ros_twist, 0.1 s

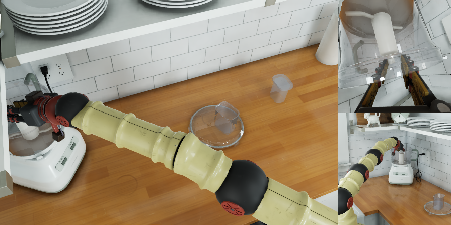R 1141 -32 299, 90 -1 -43, 11 97 21, 34. Camera 478 308 992, 28 -57 -78, -91 -42 -2

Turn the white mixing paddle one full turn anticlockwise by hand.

twist: {linear: {x: -0.054, y: -0.005, z: 0.006}, angular: {x: 0.00, y: 0.00, z: 0.00}}
gripper: {position: 0.034}
